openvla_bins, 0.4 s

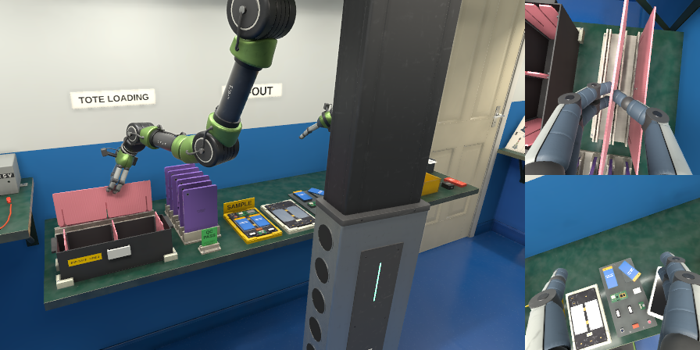R 237 -162 1571, -23 47 85, 96 -1 27, 126, tips 0 -75 146, 12 74 147, -12 74 147. L -529 46 1310, -40 92 5, -51 -26 82, 0, tips 0 7 144, 12 -7 146, -12 -7 146. Base. Camera 1542, 3 -93 -37

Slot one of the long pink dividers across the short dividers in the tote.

128 128 128 128 128 128 255 128 128 128 128 128 128 128 128 128 154 99 68 126 129 126 0 128 128 128 128 128 128 128 128 128 128 128 128
